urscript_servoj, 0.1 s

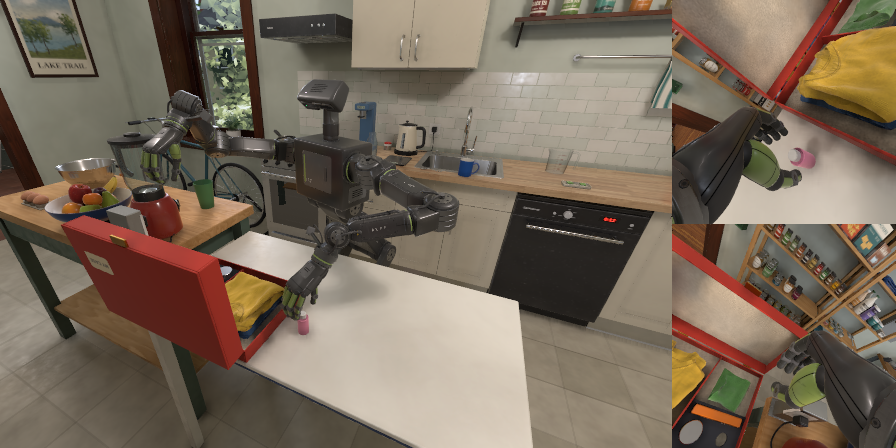R joints 99 19 -60 73 64 -89 33, 608 -65 1198, 9 4 -100, 96 27 9, 21, tips 15 29 124, 21 65 125, 4 65 125, -12 66 121, -28 68 109. L joints 68 79 -79 115 61 -51 36, 466 338 895, 0 0 -100, -99 16 0, 56, tips 15 -12 125, 21 -82 125, 4 -83 125, -12 -83 122, -28 -85 109. Torso joints 399. Base. Camera 857 850 1469, -64 -62 -45, -70 71 1
servoj([1.7347, 0.3310, -1.0408, 1.2692, 1.1095, -1.5562, 0.5710]) # right
rq_move(198) # right
set_thumb([0.015, 0.029, 0.124]) # right
set_index([0.021, 0.065, 0.125]) # right
set_middle([0.004, 0.065, 0.125]) # right
set_ring([-0.012, 0.066, 0.121]) # right
set_little([-0.028, 0.068, 0.109]) # right
servoj([1.1947, 1.3708, -1.3759, 2.0084, 1.0612, -0.8827, 0.6321]) # left
rq_move(106) # left
set_thumb([0.015, -0.012, 0.125]) # left
set_index([0.021, -0.082, 0.125]) # left
set_middle([0.004, -0.083, 0.125]) # left
set_ring([-0.012, -0.083, 0.122]) # left
set_little([-0.028, -0.085, 0.109]) # left
set_torso([0.399])
set_base([0.000, 0.000, 0.0000])

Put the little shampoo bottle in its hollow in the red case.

servoj([1.7349, 0.3311, -1.0410, 1.2703, 1.1093, -1.5568, 0.5718]) # right
set_middle([0.004, 0.066, 0.125]) # right
set_ring([-0.012, 0.067, 0.122]) # right
set_little([-0.028, 0.069, 0.109]) # right
servoj([1.1769, 1.3647, -1.3831, 2.0038, 1.0364, -0.8653, 0.6466]) # left
rq_move(105) # left
set_thumb([0.015, -0.011, 0.125]) # left
set_index([0.021, -0.083, 0.125]) # left
set_middle([0.004, -0.082, 0.125]) # left
set_ring([-0.012, -0.082, 0.122]) # left
set_little([-0.027, -0.085, 0.109]) # left
set_base([0.000, 0.000, 0.0003])
